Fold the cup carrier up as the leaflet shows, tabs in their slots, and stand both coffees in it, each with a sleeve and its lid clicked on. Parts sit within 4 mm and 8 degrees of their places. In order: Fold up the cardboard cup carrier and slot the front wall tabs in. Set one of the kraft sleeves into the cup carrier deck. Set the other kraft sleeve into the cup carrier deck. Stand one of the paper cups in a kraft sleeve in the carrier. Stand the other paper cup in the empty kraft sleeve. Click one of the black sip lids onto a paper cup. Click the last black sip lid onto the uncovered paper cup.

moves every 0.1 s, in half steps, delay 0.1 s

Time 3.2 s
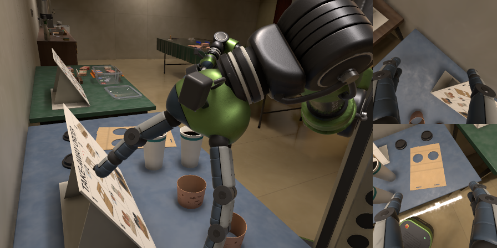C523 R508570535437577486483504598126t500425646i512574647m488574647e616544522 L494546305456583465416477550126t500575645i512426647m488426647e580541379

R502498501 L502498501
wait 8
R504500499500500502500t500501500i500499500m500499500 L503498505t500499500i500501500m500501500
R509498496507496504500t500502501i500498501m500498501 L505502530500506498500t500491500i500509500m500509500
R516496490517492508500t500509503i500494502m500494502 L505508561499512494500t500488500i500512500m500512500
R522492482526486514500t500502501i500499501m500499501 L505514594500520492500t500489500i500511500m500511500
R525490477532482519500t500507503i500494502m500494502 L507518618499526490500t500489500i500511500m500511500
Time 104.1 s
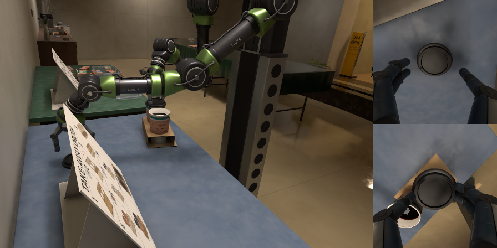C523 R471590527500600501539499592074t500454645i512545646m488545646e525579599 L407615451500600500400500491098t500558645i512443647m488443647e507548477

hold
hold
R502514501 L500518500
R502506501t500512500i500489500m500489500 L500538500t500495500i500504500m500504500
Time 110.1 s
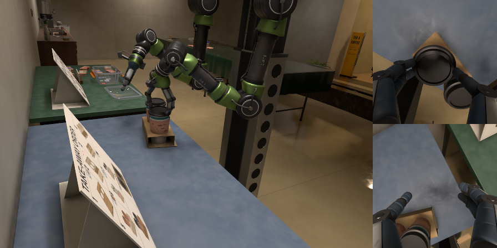C523 R433579542458591496491500600092t500445645i512554646m488554646e518579591 L477590500500600499416501554072t500543645i512455646m488454646e565579496

L504506501t500490499i500509500m500509500
L502500501t500498500i500502500m500502500
L502496501t500501500i500499500m500499500
L502494501t500502500i500497500m500497500
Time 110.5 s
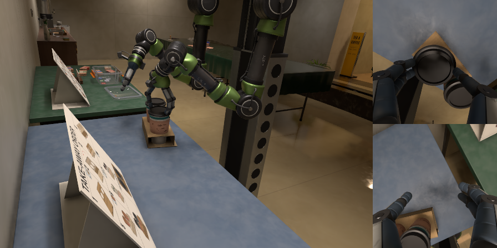C523 R433579542458591496491500600092t500445645i512554646m488554646e517580591 L477590500500600499416501554073t500544645i512454646m488454646e565579496

Lt500503500i500496500m500496500
Lt500507500i500495500m500495500
L502490500t500510500i500493500m500493500
L503470497t500508501i500495501m500496501
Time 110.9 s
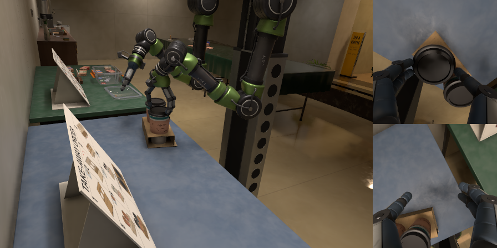C523 R433579542458591496491500600092t500445645i512554646m488554646e517580591 L477589500500600500416500554083t500549645i512450646m488449646e565579496

L504450491497500503500
L506442476491500506500
L509446461482502511500
L513458445473502517500
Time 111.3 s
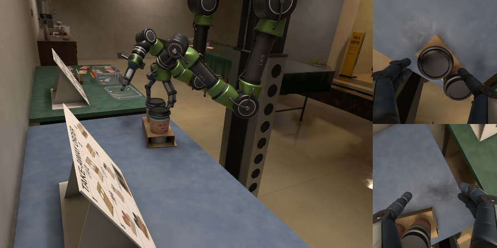C523 R433579542458591496491500600092t500445645i512554646m488554646e518580591 L477582498498600497416500554093t500556645i512445647m488446647e562579496

L515466436468504521500
L517472430465504523500
L516476432465504523500
L514484441466502521500
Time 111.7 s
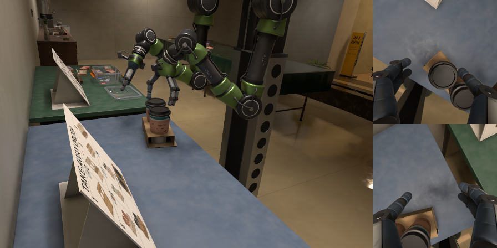C523 R433579542458591496491500600092t500445645i512554646m488554646e518580591 L479576487485597479417499556093t500556646i512445647m488446647e565579495

L510496452473502517500
L510518465482500511500
L506530476491500506500
L505528486
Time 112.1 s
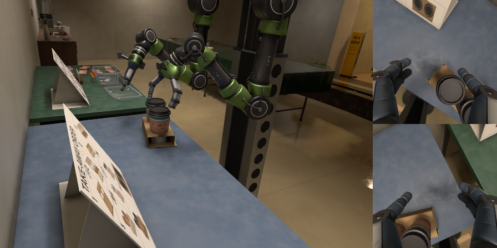C523 R433579542458591496491500600092t500445645i512554646m488554646e518580591 L480576478477591466418500557093t500556646i512445647m488446647e573580496

hold
hold
hold
hold
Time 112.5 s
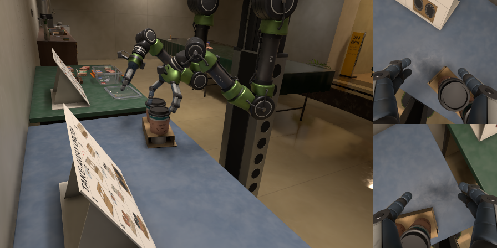C523 R433579542458591496491500600092t500445645i512554646m488554646e517580591 L481579477476591465418500557093t500556646i512445647m488446647e577580497

hold
hold
hold
hold
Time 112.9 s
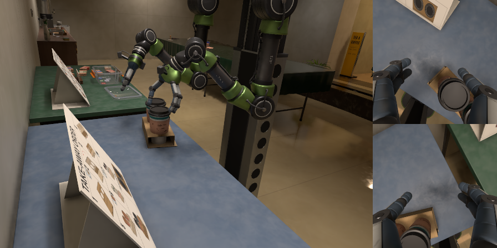C523 R433579542458591496491500600092t500445645i512554646m488554646e517580591 L481579477476591465418500557093t500556646i512445647m488446647e577580497

hold
hold
hold
hold
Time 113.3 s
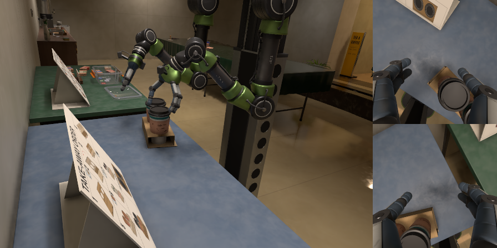C523 R433579542458591496491500600092t500445645i512554646m488554646e518580591 L481579477476591465418500557093t500556646i512445647m488446647e577580497

hold
hold
hold
hold
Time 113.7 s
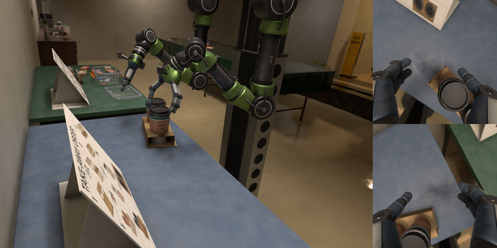C523 R433579542458591496491500600092t500445645i512554646m488554646e518580591 L481579477476591465418500557093t500556646i512445647m488446647e577580497

done
